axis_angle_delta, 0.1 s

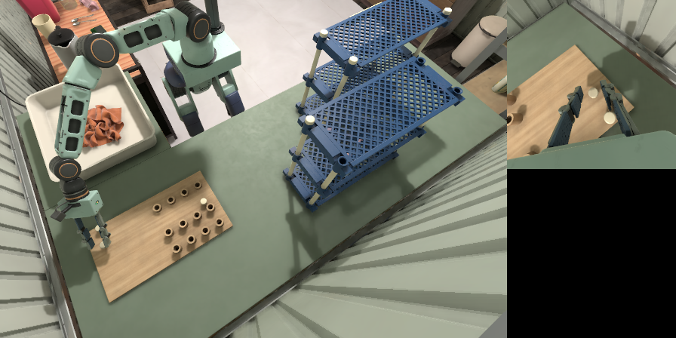R 501 -654 845, 58 -27 -77, -43 -90 -1, 42. Base. Camera 887 -284 1738, -34 23 -91, 53 84 1

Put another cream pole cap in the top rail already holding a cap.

position: 0.0 0.0 -1.4; rotation: -0.50 -0.52 -0.69 0.1
base: 0.0 0.0 0.0
